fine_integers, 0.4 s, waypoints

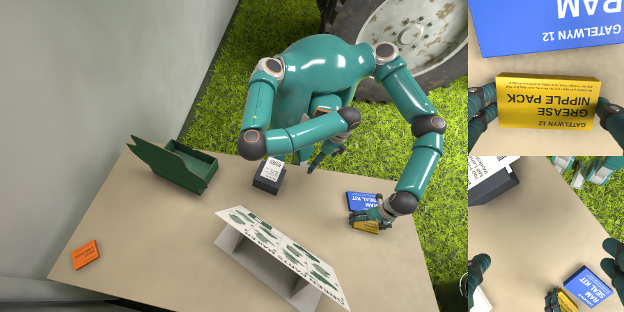R 317 -80 203, 1 0 -100, -43 90 -1, 118, tips 0 -68 146, 12 67 147, -12 67 147. L 547 73 18, -1 1 -100, 49 87 1, 95, tips 0 58 146, 12 -55 147, -12 -55 147. Base. Camera 672 -514 898, -55 12 -83, 23 97 0
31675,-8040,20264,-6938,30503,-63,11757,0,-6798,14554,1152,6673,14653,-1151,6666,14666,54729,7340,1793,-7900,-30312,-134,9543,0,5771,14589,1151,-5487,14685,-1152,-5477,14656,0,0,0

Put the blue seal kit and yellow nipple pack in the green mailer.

31678,-8038,20264,-6937,30503,-63,11727,0,-6832,14550,1151,6658,14614,-1151,6633,14633,54745,7320,5404,-7905,-30308,-117,8044,0,5054,14659,1152,-4984,14715,-1151,-4868,14688,-7,-11,-1
